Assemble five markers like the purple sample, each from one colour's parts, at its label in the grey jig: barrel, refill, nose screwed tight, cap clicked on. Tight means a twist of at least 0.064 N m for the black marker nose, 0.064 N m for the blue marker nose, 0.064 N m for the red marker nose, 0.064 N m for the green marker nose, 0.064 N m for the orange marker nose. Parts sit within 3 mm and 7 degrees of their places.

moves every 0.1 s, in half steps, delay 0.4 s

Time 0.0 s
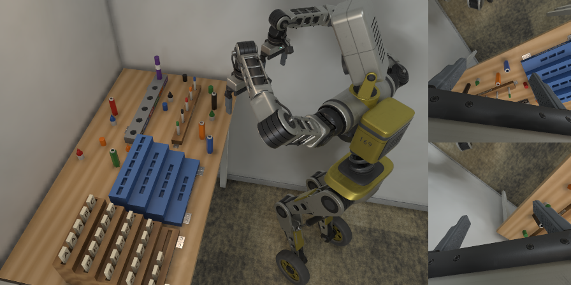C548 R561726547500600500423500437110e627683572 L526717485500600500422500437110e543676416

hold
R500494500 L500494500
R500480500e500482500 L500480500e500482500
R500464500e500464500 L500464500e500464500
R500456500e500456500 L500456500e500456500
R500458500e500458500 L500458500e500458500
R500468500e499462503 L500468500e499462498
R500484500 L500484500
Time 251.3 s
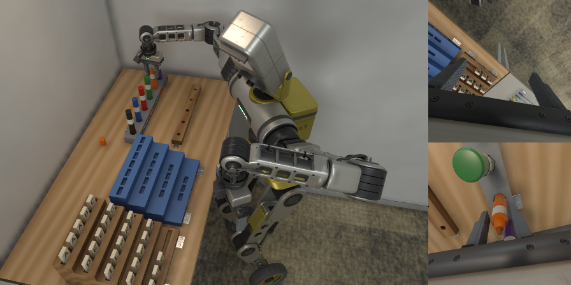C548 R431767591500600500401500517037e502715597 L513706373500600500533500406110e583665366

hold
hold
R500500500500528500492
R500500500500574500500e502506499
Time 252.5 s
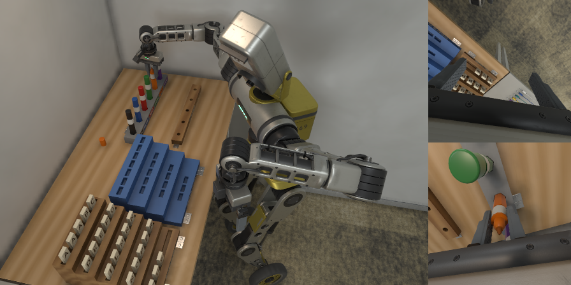C548 R431767591500600500410500543025e502715597 L513706373500600500533500406110e583665366

R500500500501620502500e502508499
R500500500500620500500
R498500501500620500500
R500500500502620499500
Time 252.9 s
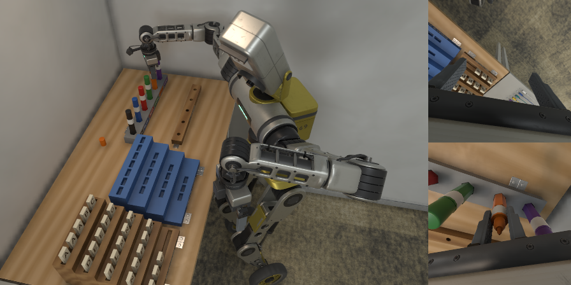C548 R431767591500600500477500597025e502715597 L513706373500600500533500406110e583665366

R500500500502620499500
R500500500500620500500e502508499
R500500500500620500500
R500500500500620500500
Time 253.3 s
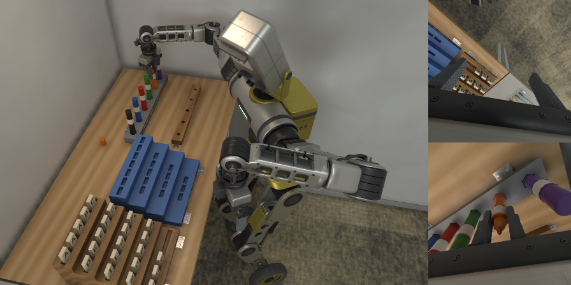C548 R431767591500600500561500579025e502715597 L513706373500600500533500406110e583665366

R500500500500620500500
R500500500500620500500
R500500500500620500500e497502499
R500500500500620500500
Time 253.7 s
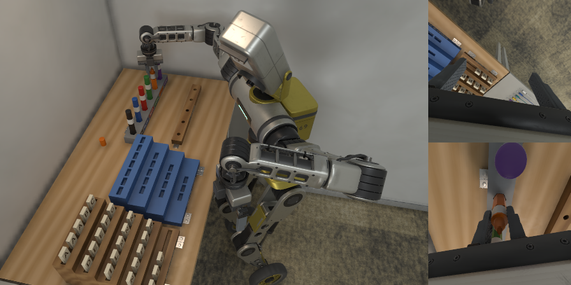C548 R431767591500600500600500502025e503716597 L513706373500600500533500406110e583665366

R500500500500592500500
R500500500500546500500
hold
hold
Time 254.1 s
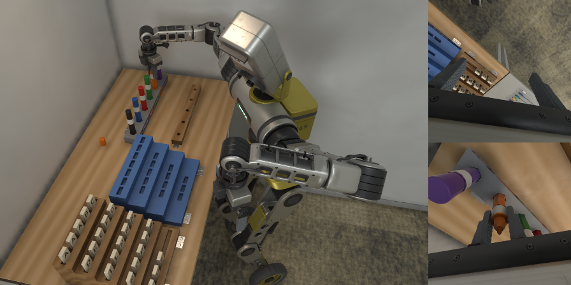C548 R431767591500600500564500423025e503716597 L513706373500600500533500406110e583665366

R500498500500498500512
R500498500500490500500
R500498500500450500500
R500500500500406500500e499504498
